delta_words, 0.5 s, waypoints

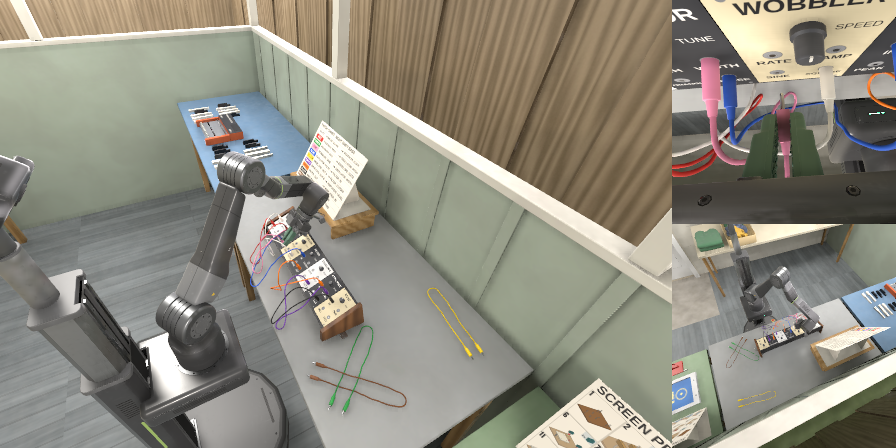R -177 901 943, -55 78 -29, 47 0 -88, 10. Base. Camera 1012, 2 65 76, 100 -2 0

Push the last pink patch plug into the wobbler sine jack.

R right 4 down 10 away 4 tipaway 0 close 10 B500500500
